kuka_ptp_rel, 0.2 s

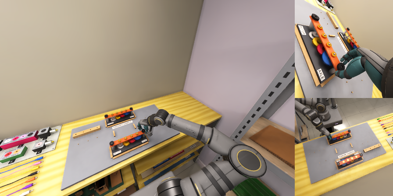R joints 104 67 111 133 -65 49 10, 409 -31 95, 5 2 -100, 90 42 5, 30, tips 13 18 105, 20 61 105, 6 60 105. Torso joints 507. Base. Camera 20 120 624, 76 -35 -55, -42 -91 0

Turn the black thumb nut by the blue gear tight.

PTP_REL {A1 -0.01, A2 0.47, A3 -0.01, A4 -0.12, A5 0.26, A6 0.14, A7 -0.69}
